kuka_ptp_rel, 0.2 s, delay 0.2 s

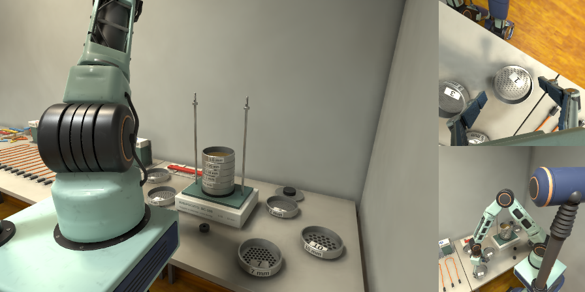R joints -24 39 27 119 -35 30 37, 318 302 49, 0 -1 -100, -63 78 0, 126. Torso joints 345. Base. Camera -240 -299 465, 90 31 -31, 33 -94 2

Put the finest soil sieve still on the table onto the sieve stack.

PTP_REL {A1 -0.70, A2 0.93, A3 -0.73, A4 -0.38, A5 -0.50, A6 -0.60, A7 0.46}
